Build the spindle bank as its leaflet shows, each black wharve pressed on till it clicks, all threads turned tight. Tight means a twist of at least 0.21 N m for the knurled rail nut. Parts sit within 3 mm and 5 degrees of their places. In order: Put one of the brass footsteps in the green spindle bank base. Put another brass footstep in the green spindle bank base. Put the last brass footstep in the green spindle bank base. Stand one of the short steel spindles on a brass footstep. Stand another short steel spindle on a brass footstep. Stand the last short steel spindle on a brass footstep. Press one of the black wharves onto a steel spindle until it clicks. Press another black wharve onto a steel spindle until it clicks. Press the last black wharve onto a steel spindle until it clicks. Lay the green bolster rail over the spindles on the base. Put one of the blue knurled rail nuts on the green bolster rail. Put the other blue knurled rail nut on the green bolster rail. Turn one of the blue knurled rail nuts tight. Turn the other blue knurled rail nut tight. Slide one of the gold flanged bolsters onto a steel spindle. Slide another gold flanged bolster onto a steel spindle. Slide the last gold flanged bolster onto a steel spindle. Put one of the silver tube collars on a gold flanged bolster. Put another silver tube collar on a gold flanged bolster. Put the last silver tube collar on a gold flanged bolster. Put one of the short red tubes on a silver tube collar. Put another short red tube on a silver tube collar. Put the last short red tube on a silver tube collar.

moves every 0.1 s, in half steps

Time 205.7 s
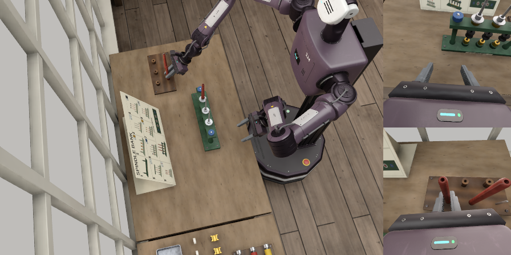C567 R451927505433570476466500594014e543831564 L544918419431570485479499598070e572821370

R503468500
R503438500
R501410499
R507398496e511454520
R533406482501500501500e514458523
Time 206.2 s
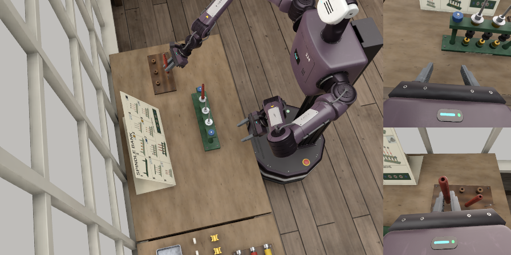C567 R453907505433570476466500594014e546823569 L544918419431570485479499598070e572821370

R565426467500498503500e521468527
R581438454
R583442450499498501500
R580442447500498500500
R578442446501498499500
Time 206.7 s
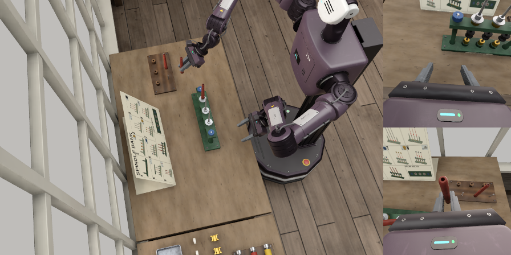C567 R474891492432569475465500594014e551816575 L544918419431570485479499598070e572821370

R577440442501498499500
R576440437501498499500
R574442436503498497500e472458454
R573442434501498496500
R570442429
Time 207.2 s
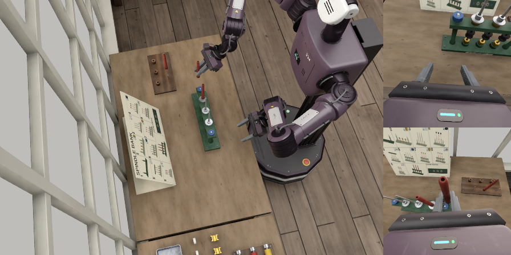C567 R494875476434571474463500593014e547807568 L544918419431570485479499598070e572821370

R563446427
R552456438
R539466454
R526478469501498501500
R516486482
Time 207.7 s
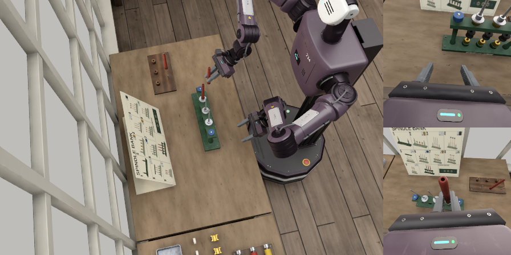C567 R504865462434571474462499592014e541798552 L544918418431570485479499598070e572821370

R510492490
R506494494
hold
R503498500
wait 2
R497500477497500500500
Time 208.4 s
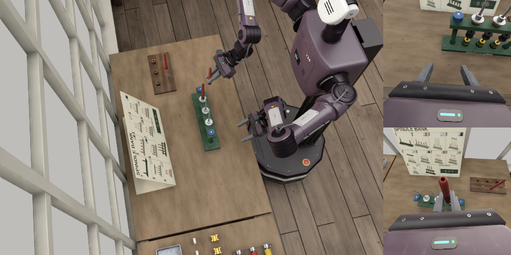C567 R505864461434571474462499592014e541797550 L544918419431570485479499598070e572821370

R492500455e488496456
R488500439e485492439
R488500436
R491502448
R493502465
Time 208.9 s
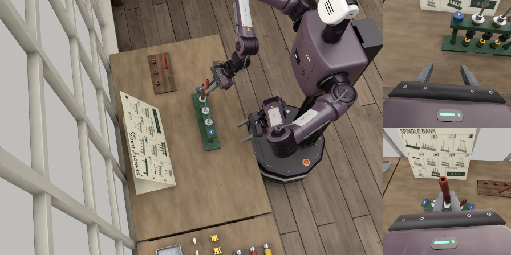C567 R501865446434571473462500593014e537797536 L544918418431570485479499598070e572821370

R497500480
R500500492
R501502499
R501508501
R501516501 L503498503
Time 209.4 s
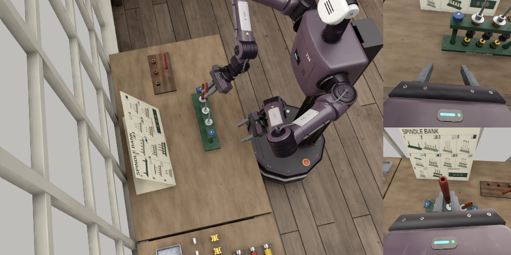C567 R501866443434570473462500592014e537797532 L544918419430570485479499598070e572821370

R501524501
R503544503
R504566504
R503580506
R503586506e490540490
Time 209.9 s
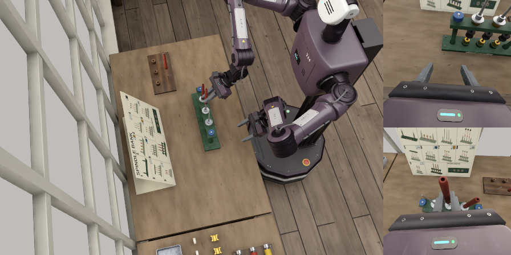C567 R501881444434570473462500593014e534805531 L544918419431570485479499598070e572821370

R504576504
R503560503
R503540503
R503524503
R503512500
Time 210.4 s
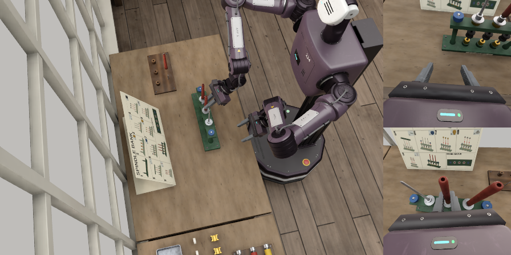C567 R501896444434570473462500592014e533812529 L544918419431570485479499598070e572821369

hold
R503500503
hold
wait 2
R501502501500502500519
hold
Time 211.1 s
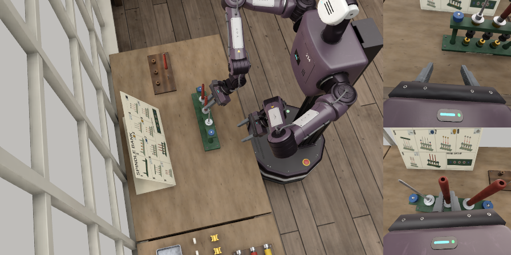C567 R501897444434570473462500593014e533813529 L544918419430570485479499598070e572821369

hold
hold
hold
hold
hold
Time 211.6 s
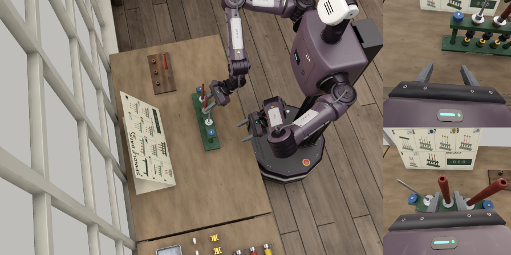C567 R501897444434570473463500593033e533813529 L544918419431570485479499598070e572821369

R504496501
R517494506
R538490516
R546490539500498500500
R537494570500498497500
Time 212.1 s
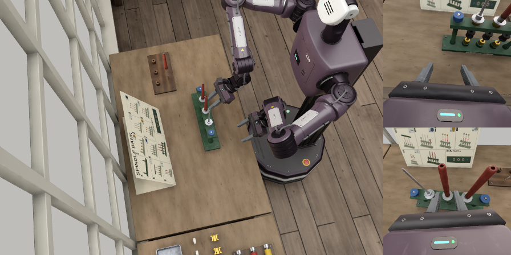C567 R507896448434570473462500592033e533812532 L544918418431570485479499598070e572821369

R514502592501500496504e516486588
R485510599501502496500e524490599
R463516597501504496500e533496602
R452522594503508494500e536506591
R445524587503510494500e534512575
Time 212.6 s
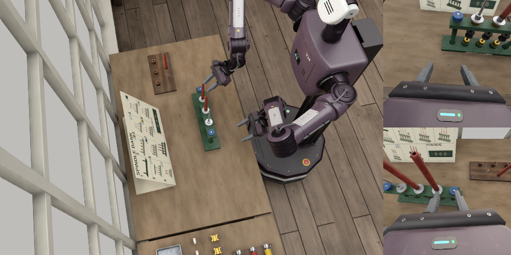C567 R502899474436573476465500594037e540811558 L544918419430570485479499598070e572821369

R441526583501510496500
R437530578500510497500e529530556
R434532576500510497500e525530543
R431534573500508497500e517526528
R430534568501506499500e517532523
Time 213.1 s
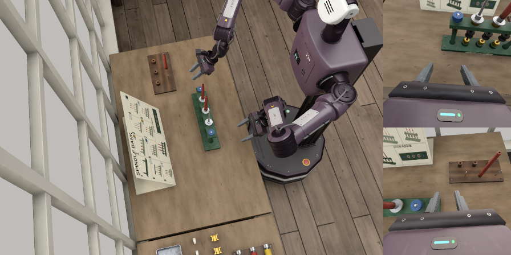C567 R484908495437576482473501596037e548817572 L544918419430570485479499598070e572821369

R430536568
R431534567500500503500
R434532570497496506500
R435530571497492506500e513530513
R444524566498490507500
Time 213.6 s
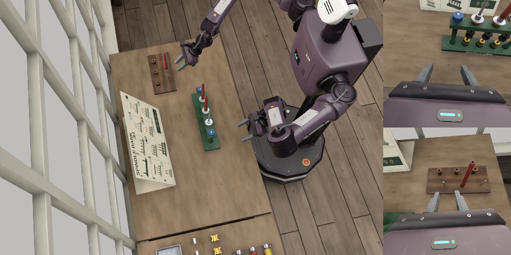C567 R466917513436575482473501596037e552824576 L544918419431570485479499598070e572821369

R458516555497492508500
R471508539498494507500
R483506525499496504500
R493502513
R498500507500498503500
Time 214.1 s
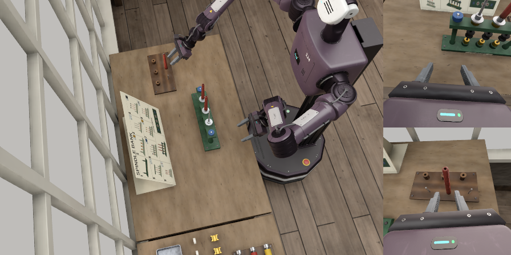C567 R456921525434571476467501594037e553827578 L544918419431570485479499598070e572821369

R500498503
R501498501500500500500
hold
hold
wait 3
R503496497
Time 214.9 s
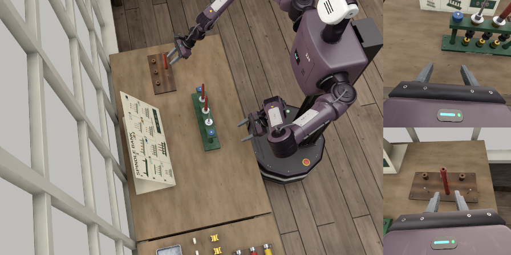C567 R456921526434571476466501594037e553827578 L544918419431570485479499598070e572821369

hold
hold
hold
R487508493
R473520487
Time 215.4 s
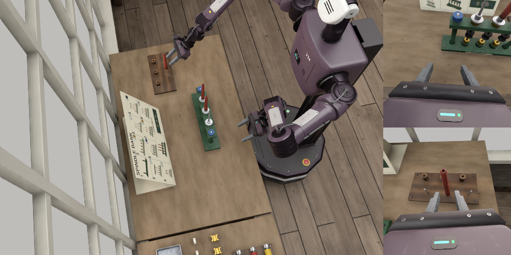C567 R454922524434571476466501594037e552828577 L544918419430570485479499598070e572821369

R468524484501500501500
R470520487501500501473
R480512491
R492506494
hold
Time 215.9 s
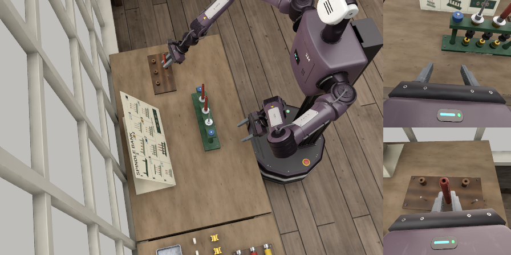C567 R447927522433570476466500594015e547831570 L544918419431570485479499598070e572822369

R501498499
hold
hold
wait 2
R501470499
R501440499
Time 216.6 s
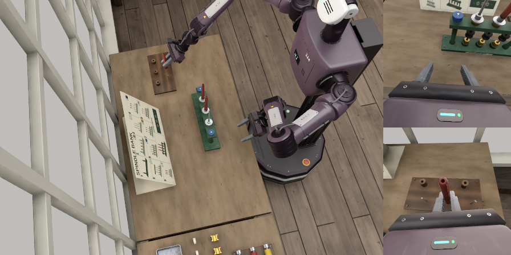C567 R447925522433570476466500594014e547831570 L544918419431570485479499598070e572822369

R504414499
R509404494e514456523
R527418476e514462517
R550440457501502499500
R566452441501504499500
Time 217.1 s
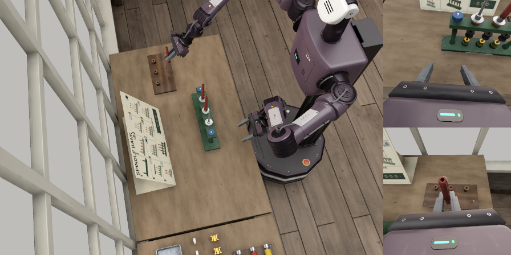C567 R453904517433571477467500594014e552821577 L544918419431570485479499598070e572821369

R570456434
R570456432500502500500
R570456434
R570456434500502500500e486482486
R572456433501504499500e478476474
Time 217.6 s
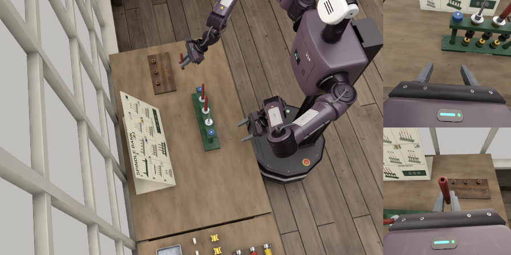C567 R474891498433571479469500595014e553817578 L544918419431570485479499598070e572821369

R570454434501504499500e475476469
R569452433500504500500e471476461
R569452433500504500500e465472450
R569452436501504499500e461466437
R567454434501506499500e460462425
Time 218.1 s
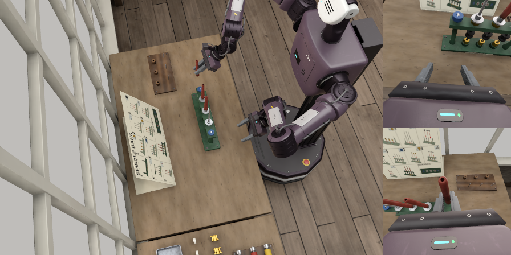C567 R492878480432571481473499596014e546809567 L544918419430570485479499598070e572821369

R566456430500506500500e460458408
R560458422500506500500e469436391
R556462417500506500500e486412374
R546466413500506500500e506406369
R541470413e524414373
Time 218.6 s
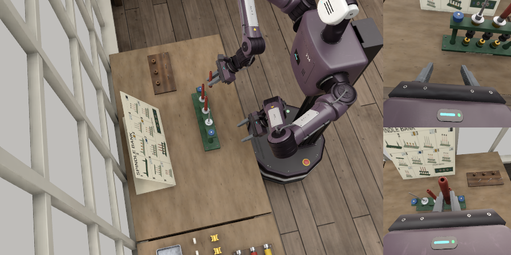C567 R506868458431571485478499597014e541789536 L544918419431570485479499598070e572822369

R531476425500502500500e534432397
R522480442e528458425 Le496500504
R515488463e518480455
R509492477499500499500e512486472
R506494489e510488482
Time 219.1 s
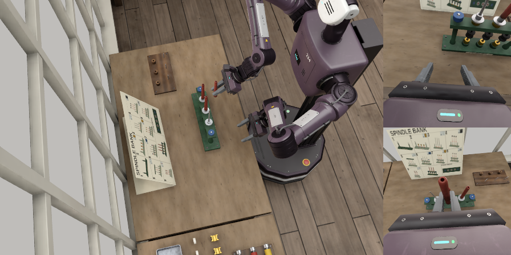C567 R511864445431571486479499598014e548777518 L544918419431570485479499598070e572821370

R504496496e510490487
R504498499
R503498500
hold
hold
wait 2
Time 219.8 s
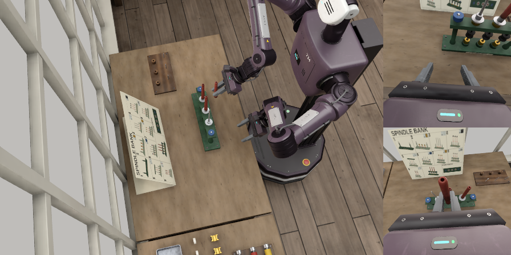C567 R511864445431571485479499598014e549776516 L544918419430570485479499598070e572821370

hold
R503500506
hold
R501500504
hold
hold
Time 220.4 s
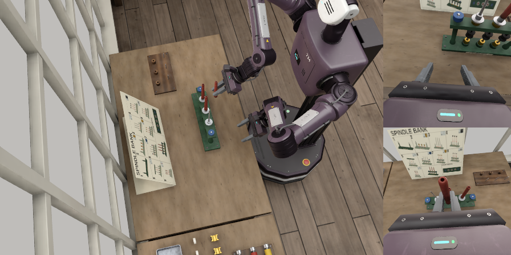C567 R511864445431571485479499598014e549776516 L544918419431570485479499598070e572821370

R493498482497500503500
R485498462497500506500
R479500447
R478500443
R481502452
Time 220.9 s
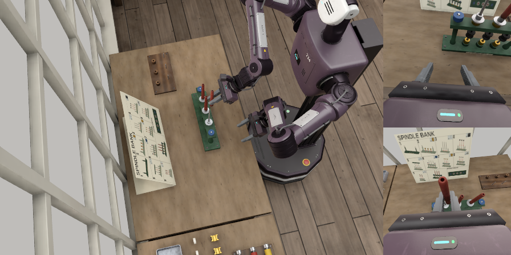C567 R506865433430569485479500598014e549779508 L544918418431570485479499598070e572821370

R488500467
R492498483
R499500493
R501504499
R501508501
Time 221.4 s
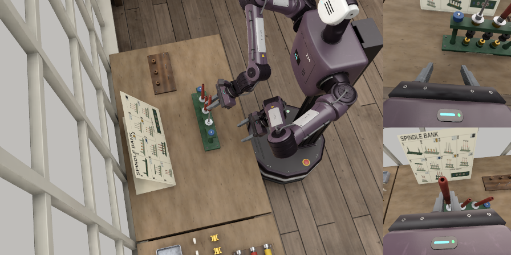C567 R504866429430569485479500598014e549781503 L544918418430570485479499598070e572821370

R501516501
R503524503
R501544504e493520484
R501566504e489532477
R501580504e486542474
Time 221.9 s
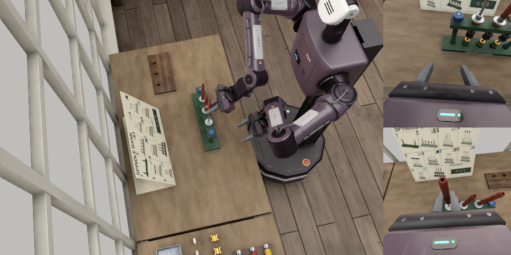C567 R504876429429569485479500598014e547786500 L544918418430570485479499598070e572821370

R501584504
R503576503
R503562503e476560493
R503540503e479548501
R501524504
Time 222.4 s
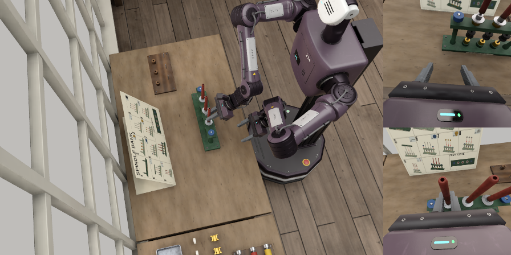C567 R504895429429569485479500598014e542799496 L544918418431570485479499598070e572821369

R501510504
R503504503
hold
hold
hold
R503502503499500499519
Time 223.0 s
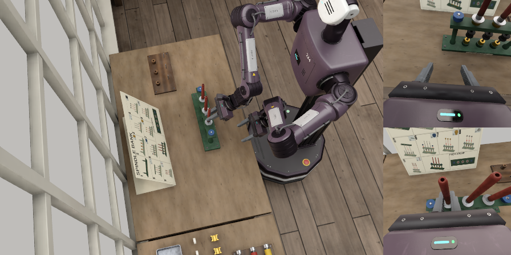C567 R504896429429569485479500598014e542800496 L544918418430570485479499598070e572821370

hold
hold
hold
hold
R501498501
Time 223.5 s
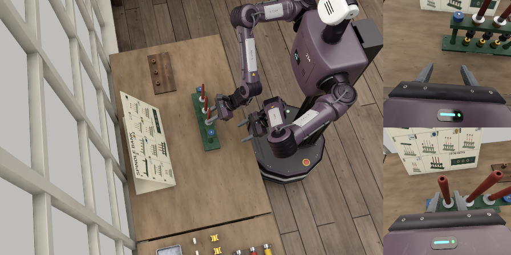C567 R504897429430569484479500598033e542800496 L544918418430570485479499598070e572821370

hold
hold
R514494506
R538490510
R551496529500498500500
R546512559501492501500
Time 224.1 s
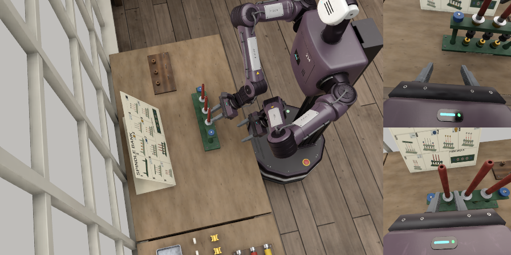C567 R509896430430569484478501598033e542799496 L544918418431570485479499598070e572821370

R534526581500486500537
R529532592501484499500e482490562
R529534592501486499500e487492558
R531534590500488500500e481510569
R536534588500492500500e472538594
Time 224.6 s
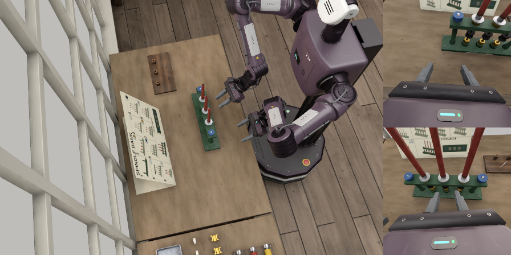C567 R518904453432570476466500594037e537798513 L544918419431570485479499598070e572821370

R537536590e473558607
R536540591500504500500e482574607
R534540592501514499500e493576588
R530536582501518499500e498564555
R523528564500518500500
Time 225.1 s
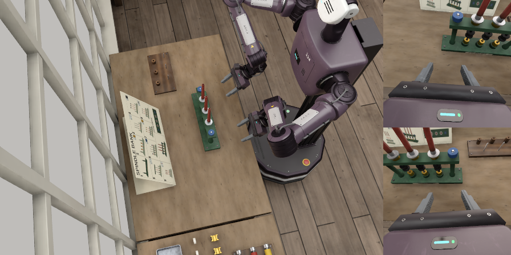C567 R528915479432570480472500596070e533816537 L544918419430570485479499598070e572821369

R516518545500514500500
R510510527500510500500
R505504514
R503502506
hold
